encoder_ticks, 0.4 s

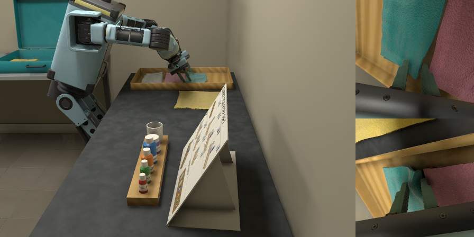R joints 109 11 -110 98 -129 75 14, 526 -13 38, 50 -5 -87, -86 8 -50, 24. L joints 92 43 -89 110 42 -69 -20, 544 174 39, 51 -6 -86, -86 8 -51, 24. Torso joints 432. Base. Camera 424 -1897 624, 2 92 -40, 100 -3 -2
3283,2178,800,3159,577,2902,2202,24,3097,2540,1030,3301,2521,1264,1817,24,432,0,0,2048

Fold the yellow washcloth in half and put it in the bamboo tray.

3289,2179,804,3168,582,2909,2204,24,3111,2543,1020,3312,2527,1261,1826,24,432,0,0,2048
